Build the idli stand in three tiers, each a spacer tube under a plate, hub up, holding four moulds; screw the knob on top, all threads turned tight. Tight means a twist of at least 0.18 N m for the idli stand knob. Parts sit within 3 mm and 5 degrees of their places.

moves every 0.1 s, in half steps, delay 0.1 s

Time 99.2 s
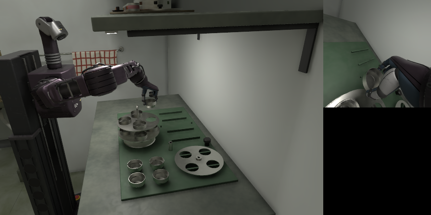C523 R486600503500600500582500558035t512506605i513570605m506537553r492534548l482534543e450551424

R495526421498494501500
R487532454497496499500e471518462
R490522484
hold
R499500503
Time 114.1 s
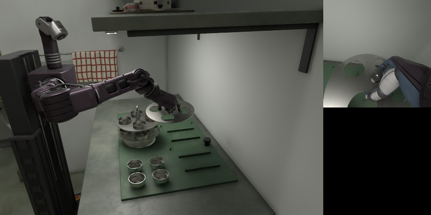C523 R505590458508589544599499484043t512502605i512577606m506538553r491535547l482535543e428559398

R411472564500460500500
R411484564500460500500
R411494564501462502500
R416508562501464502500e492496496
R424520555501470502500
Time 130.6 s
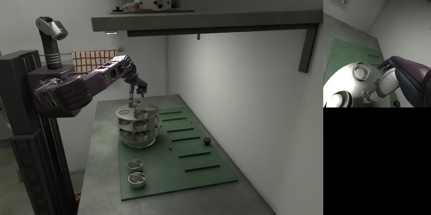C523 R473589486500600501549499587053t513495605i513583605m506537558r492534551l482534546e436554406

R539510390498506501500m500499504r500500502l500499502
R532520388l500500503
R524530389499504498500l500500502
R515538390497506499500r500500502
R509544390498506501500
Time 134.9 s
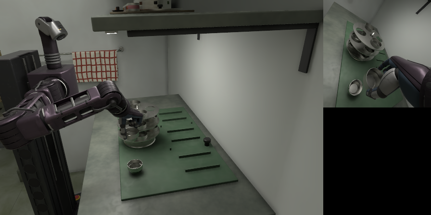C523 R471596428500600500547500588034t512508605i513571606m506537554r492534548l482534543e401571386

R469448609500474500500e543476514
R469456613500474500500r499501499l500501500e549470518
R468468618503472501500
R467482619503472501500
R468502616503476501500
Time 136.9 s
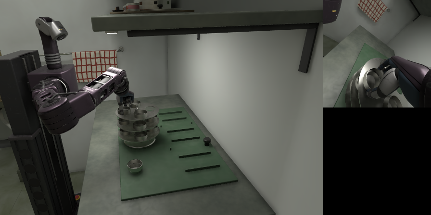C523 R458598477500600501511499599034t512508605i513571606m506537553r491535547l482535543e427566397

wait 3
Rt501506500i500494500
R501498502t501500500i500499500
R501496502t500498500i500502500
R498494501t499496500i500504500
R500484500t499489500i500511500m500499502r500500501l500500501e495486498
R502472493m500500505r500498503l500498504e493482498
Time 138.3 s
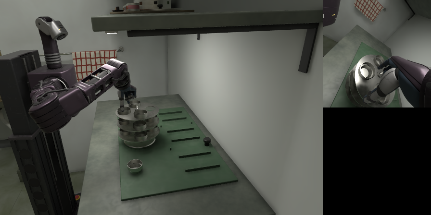C523 R462589466500600500516500599052t512496605i513583606m506537560r491534552l482533548e421564394

R527538399498522501500l500500501
R520566410498522501500m500500501r500500502l500500501
R515584424497520499500
R511594436497520499500r500500502
R510600445498518501500
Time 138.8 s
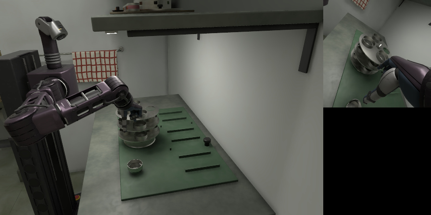C523 R469601440500600501534500594052t512495605i513583606m505537562r491534554l482533550e407571387

R511602454500516500500
R511596460499514498500
R507576472497510499500
R505552483497506499500
R504526494
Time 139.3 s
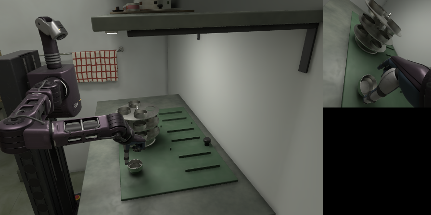C523 R472626428499600500547500588052t512495605i513583606m506537562r491534555l482533550e401575386

hold
hold
hold
R499516504t501511500i500490500
R500532506
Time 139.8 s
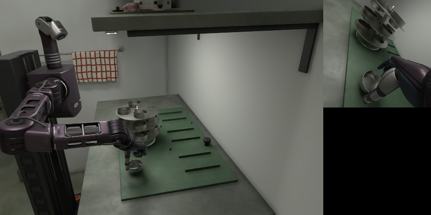C523 R472630427500600500548500588052t512496605i513582606m506537562r491534555l482533550e402575386

R502526506502502499500t500510499i500491499
Rt500499500i500502500
R499500503500500500500t500503500i500497500m500500499r500500499l500500499
Rt500509500i500492500m500500497r500500497l501500498
Rt501513499i501487499
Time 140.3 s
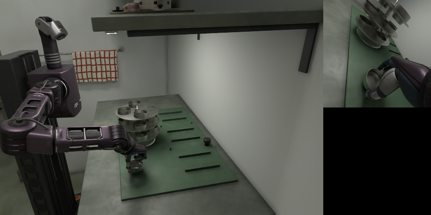C523 R473634428500600500548500588037t513505605i513573606m506537562r491534555l482533550e402576386

Rt500512499m500500497l501500498
R499496503t501512499i501488499m500500497r500500498l501500498
R501474502t500512499r500500498
R503446503m500500497r500500498l500500498
R513412512r500500498l500500498
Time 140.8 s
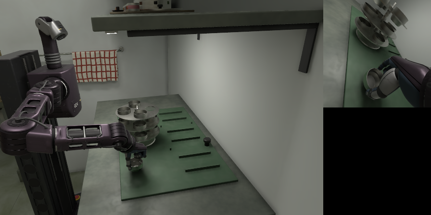C523 R473631428500600500548500588034t513507604i513571605m506537557r492534551l483533547e402576386

R523390523500502500500
R538384539500506500500t501512499m500500498r500501498l500500498
R548390555500508500500
R552400573498510501500e572460529
R550412584500512500500m500501498r500501499l500501499
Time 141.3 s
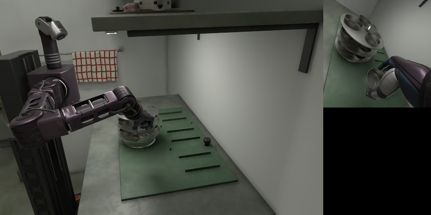C523 R482603437500600500552500585034t512507604i513571605m506537554r492535549l482533544e411572389

R543422599500514500500
R532434612500514500500
R519450621499516498500
R503466626501516497500r500501499l500501500
R486492624502516499500e549468548
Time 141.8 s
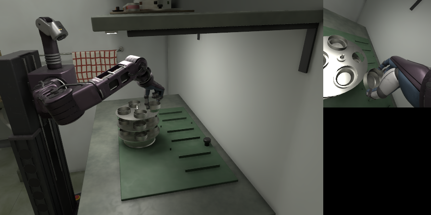C523 R491585465500600499563501578035t512507604i513571605m506538552r492535548l482534543e431561400

R472514617502514499500e542474544
R473534582e528492530
R480540545500504500500
R489528517
hold
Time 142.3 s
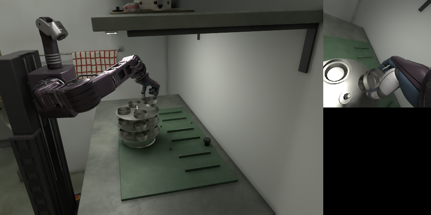C523 R486591487500600499569501572035t513507604i513571605m506538552r492536547l482535543e441556410

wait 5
R498500501
hold
Rt502512499i500488499
hold
hold
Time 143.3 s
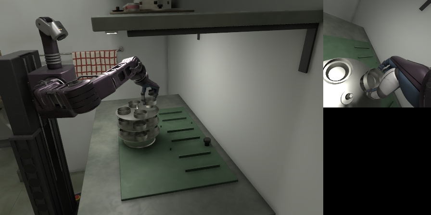C523 R486592486500600500569500572035t513507604i513571605m506538552r492536547l482535543e441557410

R499514503
R498528505
R498532505
R499524503
R499514503
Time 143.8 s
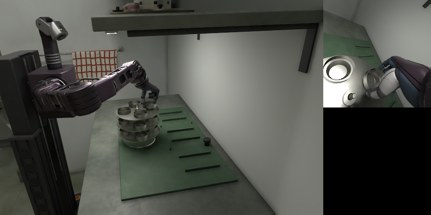C523 R486596487500600499569500572035t514507604i512571605m506538552r492536547l482535543e441559410

hold
hold
Rt499512499
Rt500509500i501491500
R498498501t500503500i500497500
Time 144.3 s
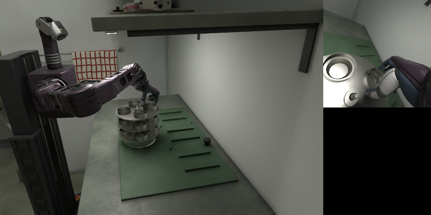C523 R486598487500600500569500572035t513507604i512571605m506538552r492536547l482535543e441560410

R498496501t501499500i500501500
Rt501497500i500503500
R499494503t500495500i500505500
R503484501t499493500i500507500m500499504r500498502l501498502
R512474498500502500500t499495500i500505500m500498506r500497503l501498503
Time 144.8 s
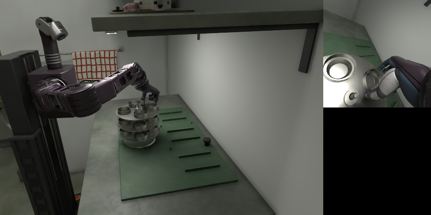C523 R486597487500600500569500572041t514503604i512575605m506538552r492536547l482535543e441560410

R538472488502510499500t499498500i500502500m500499506r500498505l500499505
R567478480502518499500m500500505l500500503
R594488472500528500500m500501504r500500503l500500502e519494523
R610498468498534501500l500500501e524492532
R614516467499542498500m500500502r500500502l500500501
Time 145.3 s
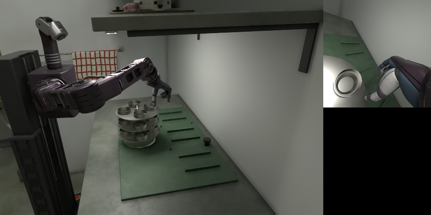C523 R502592481499600500580500560046t513500604i512579605m506537561r492534553l482533548e444558413

R610534468499548498500l500500501
R603556473499552498500r500500502l500500501
R592576479499554498500
R586588484499552498500l501500501
R579592484497546499500e537540567
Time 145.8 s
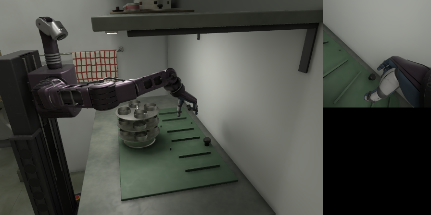C523 R530606474499600501598501520046t513500604i512579605m506537562r492533555l482533549e453562425

R576590485499538496500e535544572
R572584487499532496500
R555570488499524498500
R536548493499514498500
R516526496499508496500
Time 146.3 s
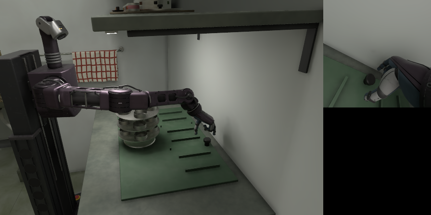C523 R548627470499600501600501491046t513500604i512579605m506537562r492534555l482533550e462574445

hold
hold
R499498503
hold
hold
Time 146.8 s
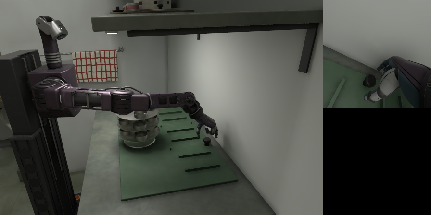C523 R549629470501600500599499489046t513500604i512579605m506537562r492534555l482533550e462577449

hold
hold
hold
R496498501
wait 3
R501516502t500512500i500489500
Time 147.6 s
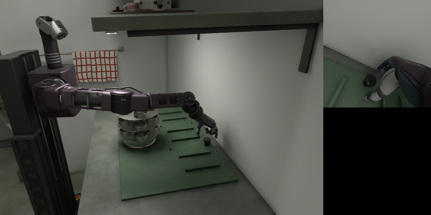C523 R549629470501600500599499489046t513500604i512579605m506537562r492534555l482533550e462577448

R503530501499498503500
R501524502t500511500i500489500
Rt500509500i500489500
Rt500508500i500488500
Rt500508500i500494500
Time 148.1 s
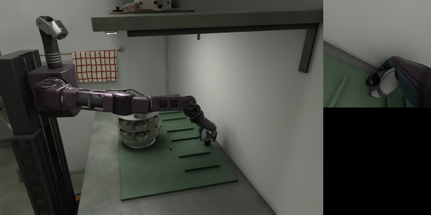C523 R550633470499600500599501490026t512512605i512566606m506537562r492534555l482533550e462580451

R498498501t500502500i500497500
Rt500504499i501492498m500500499
Rt501508498i502486497m500500497r500500498l500500498
Rt501513497i502484496
Ri502486496m500500497r500500497
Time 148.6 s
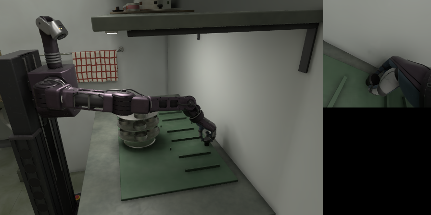C523 R550633469499600500599501490019t512516605i512558605m506537561r492534555l482533549e462580451

Rt501517496i502485496m500500497l500500498
Rr500500498
R499486503m500500497r500500498l500500498
R497470503t501515497r500500498l500501498
R484448504502496499500
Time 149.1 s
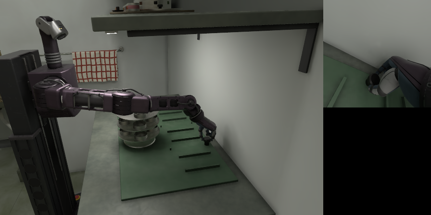C523 R550632470499600500599501490017t512517604i512558605m506537556r492533551l482533546e462579451

R468428505502486499500m500500498r500500498l500501498
R448410508500472500500e476442417
R426404514500460500500e467440410
R410406516500448500500m500501499r500501499l500501499e458450407
R404410516500440500500e457460418
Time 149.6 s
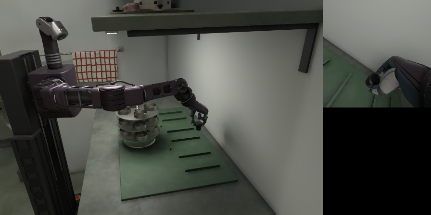C523 R537611472500600500599500513018t512517604i512557605m506537554r492533549l482534544e458567434

R402420517501438502500
R401426519501436502500r499501499
R402434519501434502500
R402440519501434502500
R402448519501434502500
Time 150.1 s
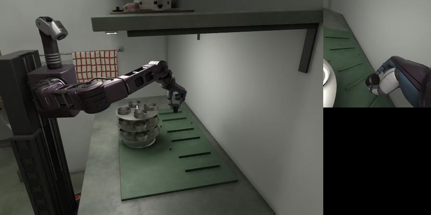C523 R512592475501600500577499564018t512517604i512557605m506538553r491535548l482535543e447560416

R401454519501432502500e476490475
R398462518501432502500
R398470518500434500500e481492482
R396482519500436500500e481488483
R401492519501440502500e479484484
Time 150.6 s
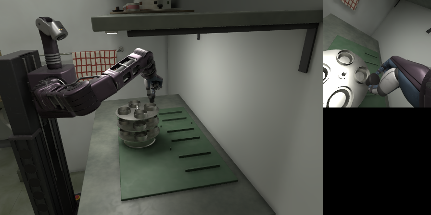C523 R486582479501600500528500596018t512517604i512557605m506538553r491535548l482535543e441558410

R421508516501454502500e484494487
R447520511501470502500e492508490
R472518506e495508493
hold
hold
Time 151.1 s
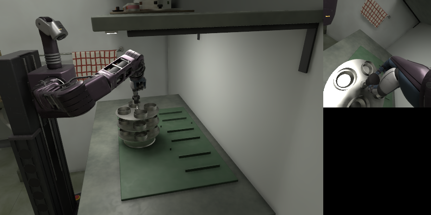C523 R471585482500600501498499600018t512517604i512557605m506538553r491535548l482535543e438557406

hold
R499500503500498500500
R499500503
R499502504
R499506504
R501510504498500501500
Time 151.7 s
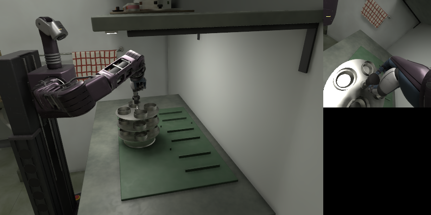C523 R471585482500600501498499600018t512517604i512557605m506538553r491535548l482535543e438558407

R501510504
R501510504
R499510504
R499510503
R499510503
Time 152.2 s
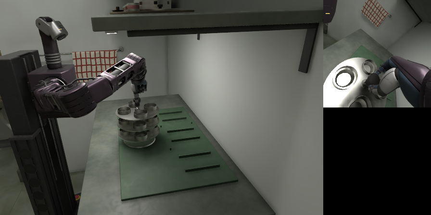C523 R472588483500600500498500600018t512517604i512557605m506538553r491535548l482535543e438559407

R499510503
R499508503
R498508501
R496510501
R499506503
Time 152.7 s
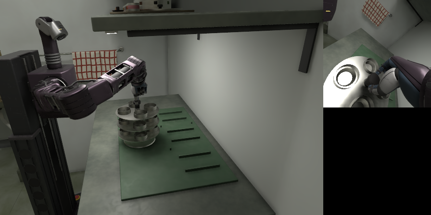C523 R472590482500600500498500600018t513517604i512557605m506538553r491535548l482535543e438560407

R499500503
hold
hold
R499500503
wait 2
Rt501510498i502490498
Rt500501500i500499500m500500501r500500501l500500501
Rt500495500i500505500m500500502r500499502
Rt497496500i503504500m500500503l500499502
